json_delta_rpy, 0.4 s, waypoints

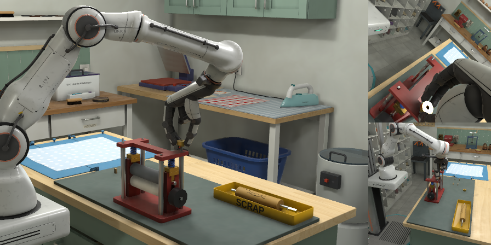R 574 -112 248, 1 2 -100, -23 97 2, 20, tips 21 46 176, 33 87 177, 8 88 178, -15 61 79, -32 59 72. Base. Camera -561 -1324 660, 67 71 -21, 73 -68 1

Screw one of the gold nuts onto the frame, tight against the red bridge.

{"arm": {"position": {"x": -0.1, "y": -0.3, "z": -8.5}, "grip": 0.04, "thumb": {"thumb_x": -1.0, "thumb_y": 8.5, "thumb_z": -2.0}, "index": {"index_x": -1.0, "index_y": -4.0, "index_z": -1.0}, "middle": {"middle_x": 0.0, "middle_y": -7.0, "middle_z": -3.0}, "ring": {"ring_x": -0.1, "ring_y": 0.2, "ring_z": -0.2}, "little": {"little_x": 1.1, "little_y": 0.0, "little_z": 0.5}}, "base": {"forward": -0.2, "left": 0.4, "turn_left": 0.0}}
